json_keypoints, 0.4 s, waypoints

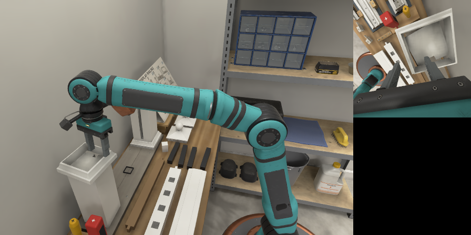R 420 619 1119, -7 6 -100, 86 52 -3, 57. Base. Camera -238 686 1637, 73 -41 -54, -50 -87 -1
{"arm": {"points": [428.0, 612.5, 1238.8, 386.5, 599.2, 1120.4, 452.9, 639.2, 1118.1]}, "base": [0.0, 0.0, 0.000]}

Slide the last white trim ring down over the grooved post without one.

{"arm": {"points": [515.2, 559.4, 1234.5, 443.0, 587.5, 1135.0, 516.5, 602.7, 1116.0]}}
